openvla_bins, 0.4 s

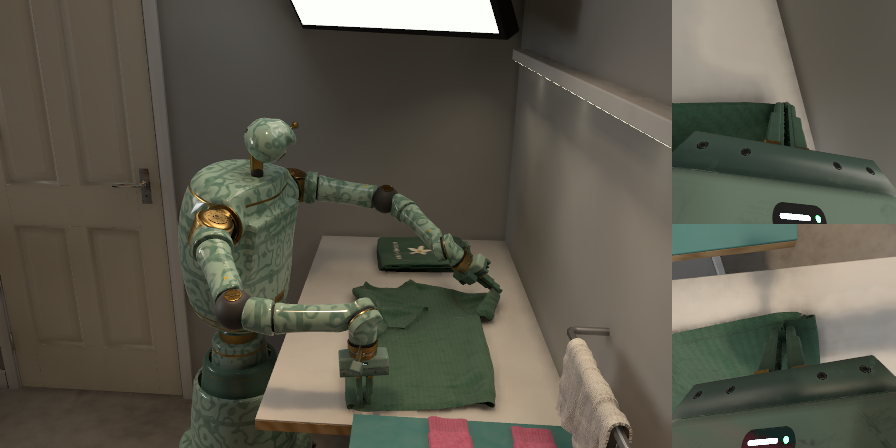R 66 405 1477, 4 94 33, -100 5 -2, 8. L 487 195 1955, 78 59 23, 53 -41 -75, 4. Base. Camera 1708, -1 -94 -33

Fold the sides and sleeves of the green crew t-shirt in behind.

124 129 129 128 128 128 17 128 128 128 128 128 128 0 128 128 128
